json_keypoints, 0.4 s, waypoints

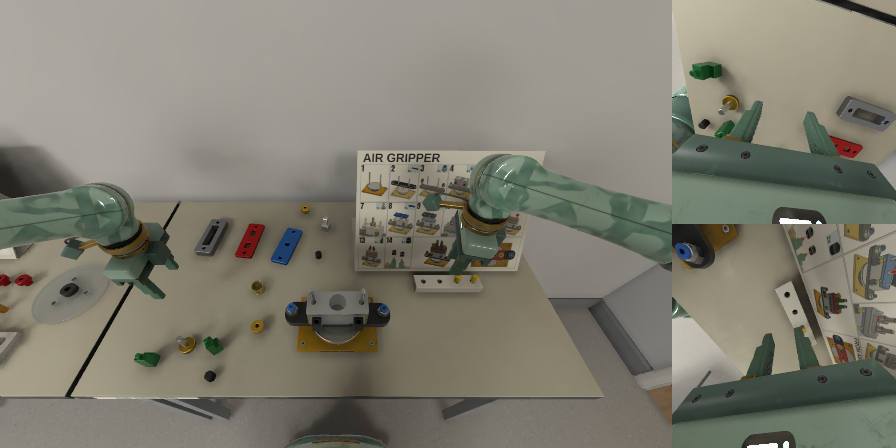R 435 -245 139, 0 1 -100, 97 -22 0, 29. L 417 361 102, 1 0 -100, 100 0 1, 59. Base. Head 0 48. Camera 131 0 593, 67 0 -74, 0 -100 0
{"right": {"points": [435.3, -246.0, 259.3, 411.2, -239.8, 139.4, 458.7, -250.6, 139.2]}, "left": {"points": [416.2, 360.8, 222.2, 456.5, 360.6, 102.5, 377.9, 360.8, 101.8]}, "base": [0.0, 0.0, 0.000], "head": [-0.001, 0.837]}

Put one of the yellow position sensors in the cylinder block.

{"right": {"points": [454.5, -296.8, 203.9, 431.4, -290.8, 83.9, 478.5, -303.3, 84.0]}, "left": {"points": [416.1, 360.8, 222.2, 456.4, 360.6, 102.5, 377.8, 360.9, 101.9]}, "base": [0.0, -0.2, 0.000]}
